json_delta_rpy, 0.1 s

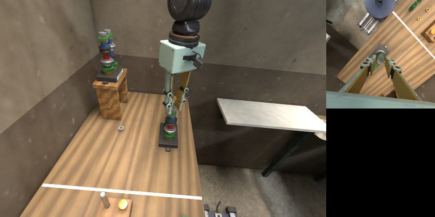R 689 193 214, 0 0 -100, -11 99 0, 36. Base. Camera 301 462 566, 68 -39 -62, -44 -89 8

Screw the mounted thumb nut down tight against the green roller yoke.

{"arm": {"position": {"x": 0.1, "y": 0.1, "z": 0.4}, "rotation": {"roll": 0.0, "pitch": 0.0, "yaw": -0.1}, "grip": 0.08}}
